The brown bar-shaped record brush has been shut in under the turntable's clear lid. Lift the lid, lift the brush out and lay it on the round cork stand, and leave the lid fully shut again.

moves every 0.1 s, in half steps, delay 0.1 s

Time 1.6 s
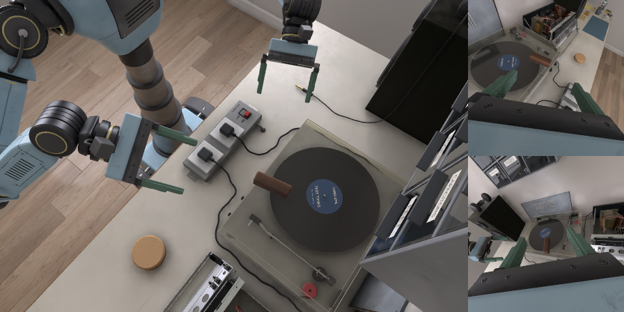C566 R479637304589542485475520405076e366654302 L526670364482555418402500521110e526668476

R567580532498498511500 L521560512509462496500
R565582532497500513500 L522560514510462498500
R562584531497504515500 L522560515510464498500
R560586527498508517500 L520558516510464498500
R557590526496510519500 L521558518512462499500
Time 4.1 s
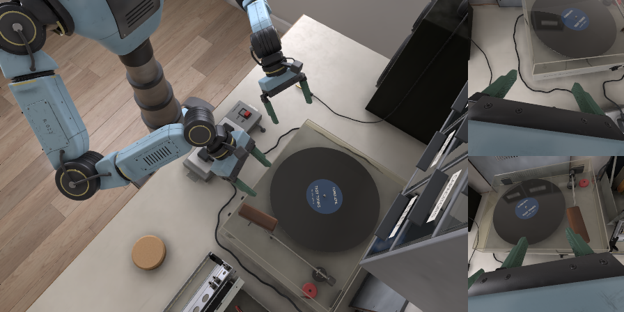C566 R512692316563571468454500411076e409674315 L538705374539573443415504448110e509685477

R484506457
R488504464
R490504476
R494502485
R496502493
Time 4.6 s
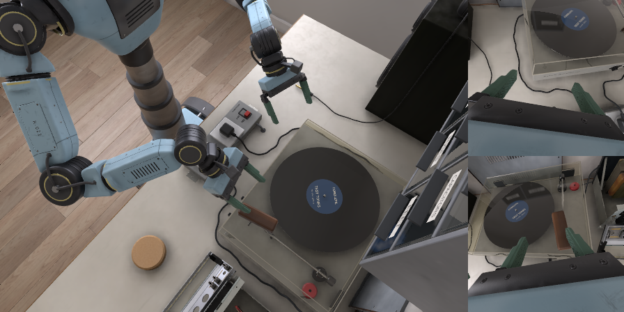C566 R508694307564570468455500411076e402672312 L538705374539573443415504448110e509685477

hold
R500500500500498500500
hold
hold
hold
R498504490500502500500
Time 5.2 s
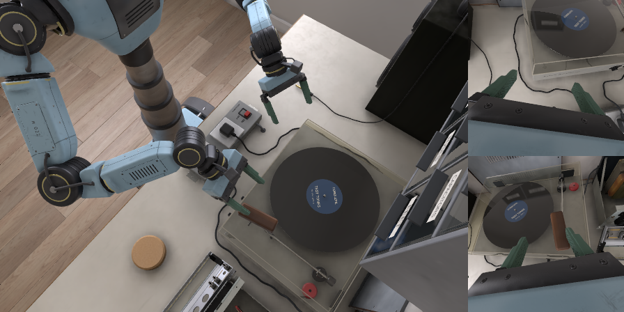C566 R508694306564570469456500410076e401671311 L538705374539573443415504448110e509685477

R496508481
R497520468500502500500
R500530463500504500495
R507538468
R515542476500502500490
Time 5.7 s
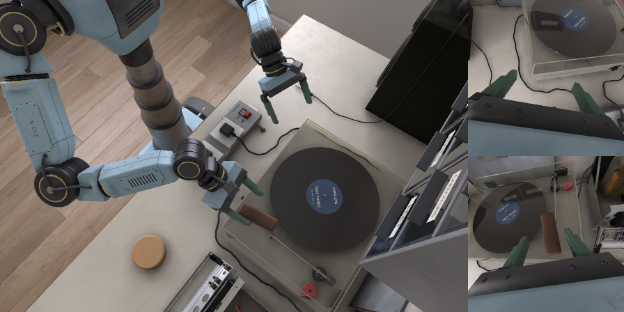C566 R508699299563570467453500411071e399672311 L538705374539573443415504448110e509685477

R517540484
R516532490500500500495
R511520495
R505510497
R502504498
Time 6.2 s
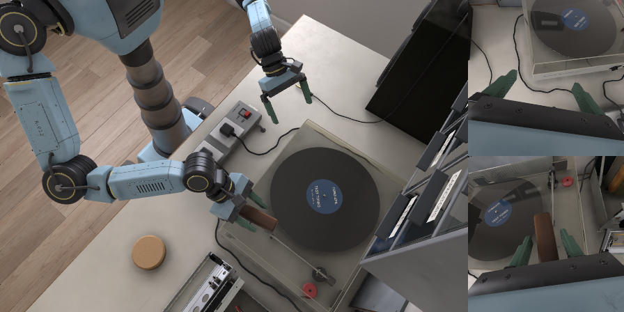C566 R511707296563570467453500412056e402673313 L538705374539573443415504448110e509685477

R502502500
hold
R500500500500500500460
R500500500500500500460
R500500500500500500460
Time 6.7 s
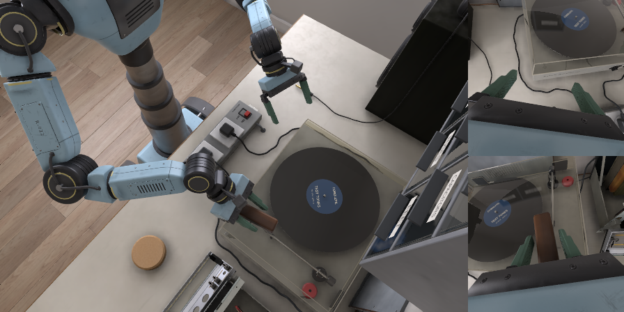C566 R512707296563570467453500412043e402674313 L538705374539573443415504448110e509685477

R500500500500500500464
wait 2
R498490500
R494478501 L500502500
R488464503 L503508493
R478458501499502496500 L505516485
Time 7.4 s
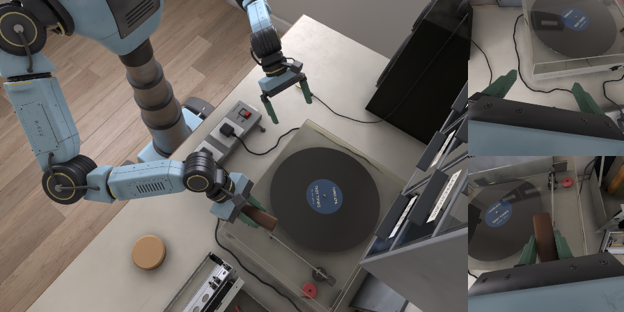C566 R511705296563570467453500412033e402673313 L538705374539573443415504448110e509685477

R462460496502504491500 L508528472
R444472490504504489500 L512538462e507498470
R429492486503506485500 L513538458e524486472
R415510480503508485500e396492495 L512532462e531478474
R407520480505508487500e391486498 L503522470e528476479
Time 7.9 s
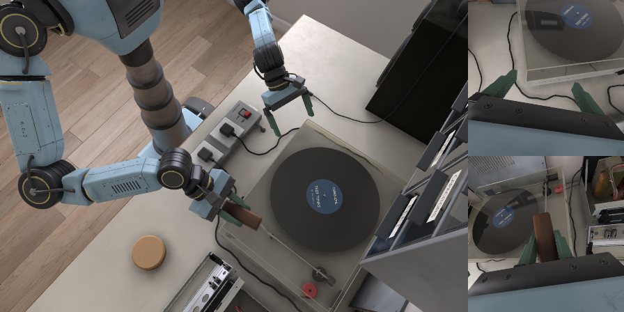C566 R499697294567565466450506413033e388672310 L541713366538573443415504448110e510685471

R405524481504510489500e396480503 L495510479e525478484
R404530483503510495500 L493504485e520484489
R403532481502510500500 L491502486e512490491
R405532481500510502500e415494532 L491502486e505494495
R403534481501512504500e418516556 Le503496497
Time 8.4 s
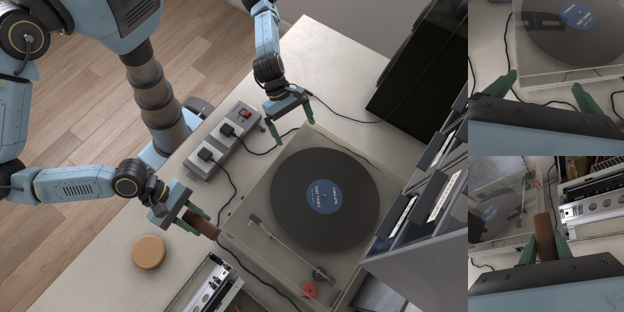C566 R473704290569561461444512418033e361665311 L541716363540573445416505446110e516680467

R402536484500512508500e425520565 L491494486497506503500
R399536482498512511500e430512563 L490480484495506503500
R398538484499512513500e436506562 L494454481493506506500
R400538486499512513500e442504561 L497428478491508506500
R413534487497510513500e455504555 L502408473487508507500
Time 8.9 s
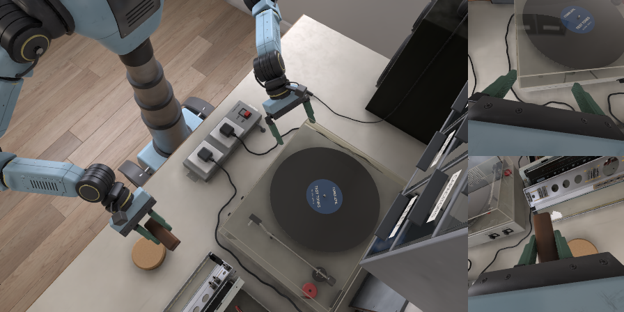C566 R447713286560566455435508424033e341668326 L542712362540573445417503444110e518678467

R428528490499508513500e468504546 L507398470485508507500
R447520492498506511500e479504536 L514390464485506507500
R466514494499506506500e489504523 L519392459487506507500
R485508495 L525396455488506509500
L528400453486504509500
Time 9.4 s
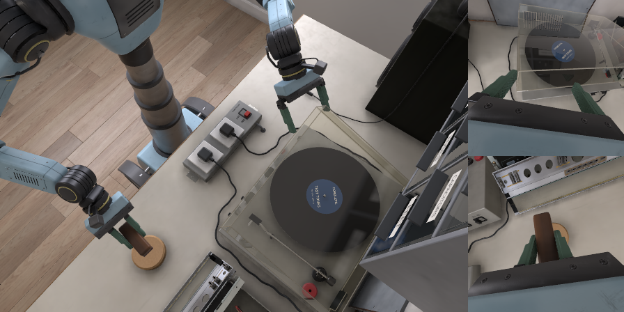C566 R430719284551570450430500429033e332668337 L547687358536570439418493443110e525670462

R500504498 L535404447486502509500
L540410442485502507500
L543416439485502507500
L546424434488502509500
L544434434488500509500
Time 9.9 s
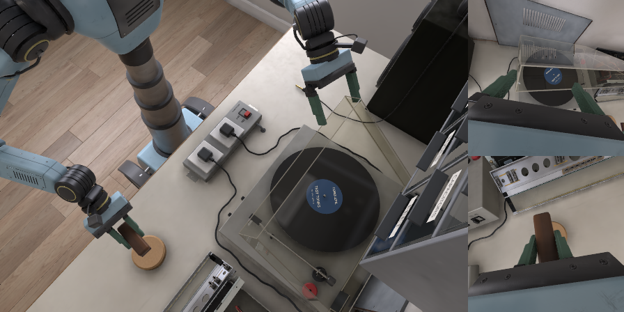C566 R429719285550570450429500429033e332668338 L560662348535567435421484441110e531658450

L539446438487500507500
L525462449489502505500
L511478458491504504500
L497490470
hold
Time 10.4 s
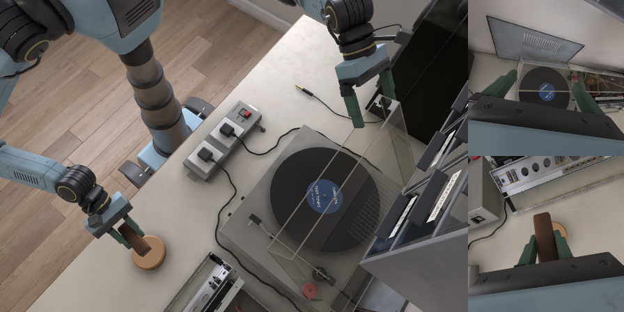C566 R429719285550570450429500429033e332668338 L572648338537565433425478438110e532647438

hold
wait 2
R499502496
R499504494
hold
R499502496
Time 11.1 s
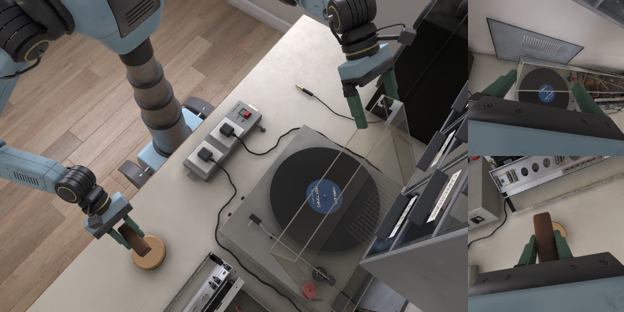C566 R429719284550570450429500429033e332668338 L573648338537565433425478438110e532647438

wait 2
R501508494
R504518489
R510532481e520528508
R513542476e530540514
R514546478500502500500e532540515
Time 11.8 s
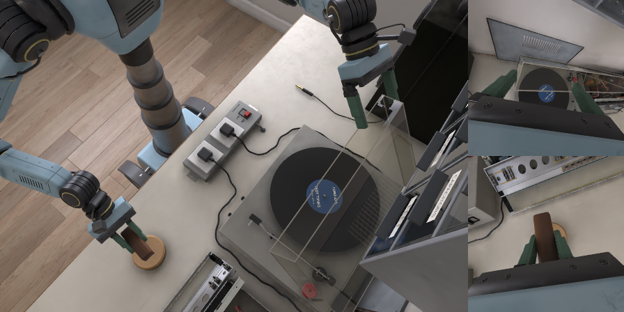C566 R431724282550570450429500429033e335671338 L573648338537564433425478438110e532647438

R512544481e530534514
R509536486e524526513
R502528491e515518513
R499516496e506512509
R499510496500500500529e503508505
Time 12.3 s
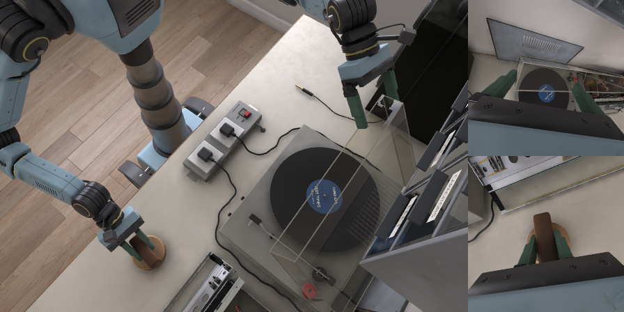C566 R433733279550571450429500430033e342679341 L573648338537564433425478438110e532646438

hold
hold
hold
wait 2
R496496501500500500503 L475510487497508503500
R491486506500500500511 L464520496497510503500
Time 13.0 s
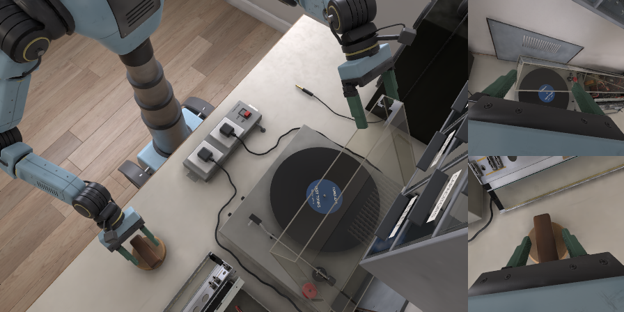C566 R433734278550571449429500430062e342680342 L573648338537564433425478438110e532647437

R484470512 L447538510498512502500
R479458517502500500512 L433554522502512502500
R474442522 L426568527504514501500
R471428527500500500512e456460506 L425576530504514499500
R470420530e454454504 L427586529504514499500
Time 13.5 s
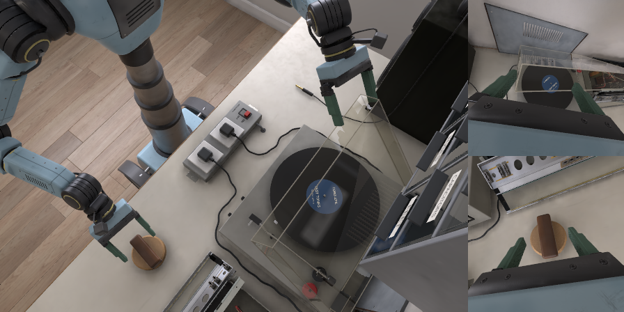C566 R429724283550571450429500430085e336676344 L563658345536566434422483440110e532655447

R471420527500500500509 L430588526504514499500
R473428525 L436594523505512497500
R478440519500500500504 L441598522505512497500
R484458512 L447600518505510497500
R491474506 L452604515507510496500
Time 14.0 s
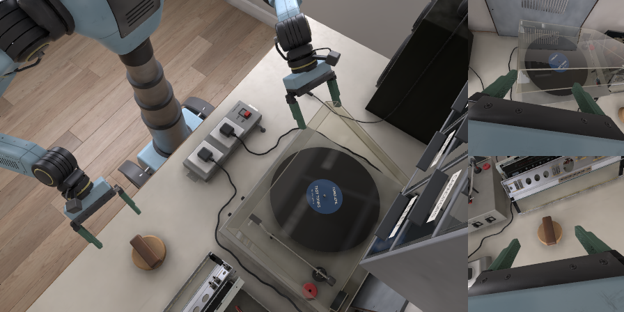C566 R422703290550570449429500430110e325664346 L548684357536569438417493445110e525670463

R495490503e491488498 L458604512507508496500
Re495492497 L464602506507508496500
L472594502508508498500
L479578497506506499500
L482558494503506497500
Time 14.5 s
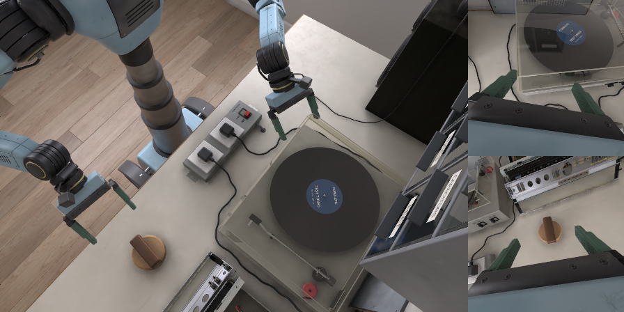C566 R421700291550570449429500430110e324663346 L542707362539572443416502445110e519677467

L486540491e496504499
L488522491e510492498
L488518491500506502500e514488499
L490516494e511490502
L494512501
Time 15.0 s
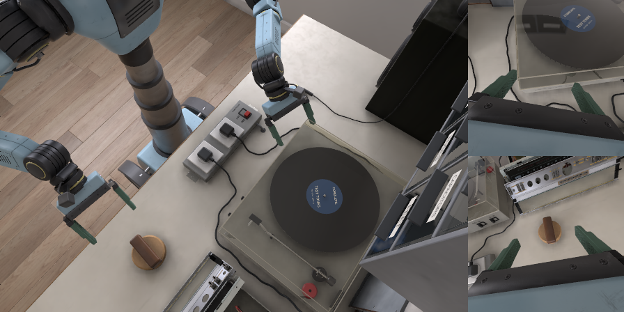C566 R420700291550570449428500430110e324663346 L542715362542572445417507445110e519677467

L495498515
L497478530499504506500
L493448543
L483434549
L479428550
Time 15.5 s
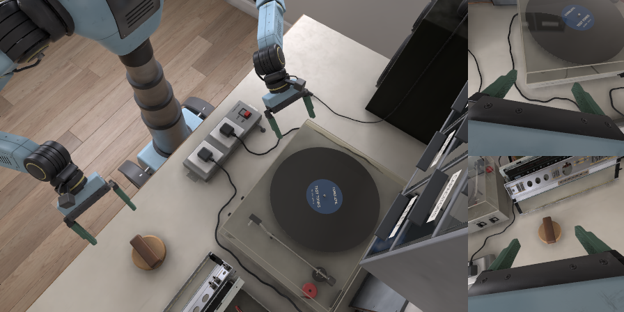C566 R421700291550570449428500430110e324663346 L541711368540573444415505447110e521674474

L480430546
L484444537498500502500
L489464525
L494482512
L498494502
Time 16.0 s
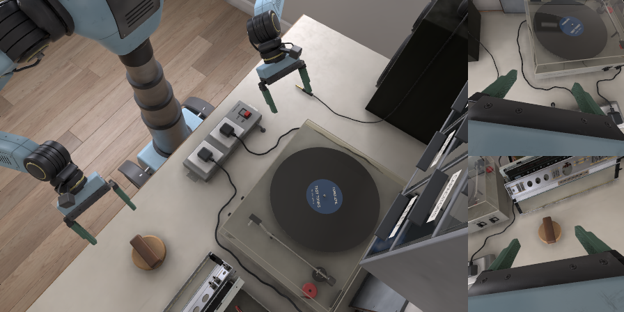C566 R421700291550570449428500430110e324663346 L536695379538573443415504447110e524668483

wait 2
L500500500
hold
R500498500
hold
R500498502
hold
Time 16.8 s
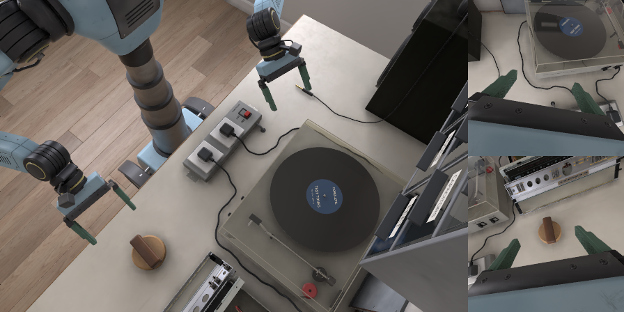C566 R421700291550570449428500430110e324663346 L536695379538573443415504447110e525668483

R500500500
hold
hold
hold
hold
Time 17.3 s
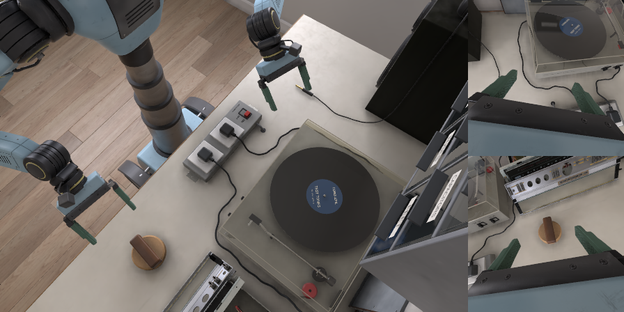C566 R421700291550571449428500430110e324663346 L536695379538573443415504447110e525668483

hold
hold
hold
hold
hold
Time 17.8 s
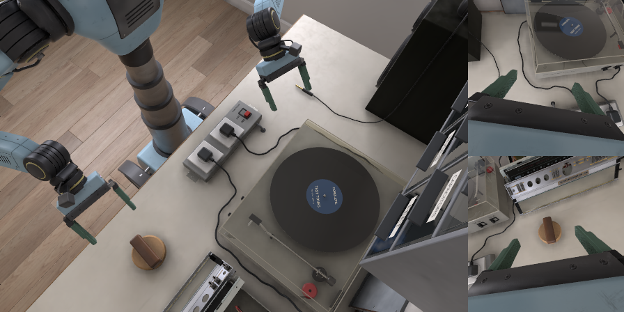C566 R421700291550570449428500430110e324663346 L536695379538573443415504447110e525668483

done
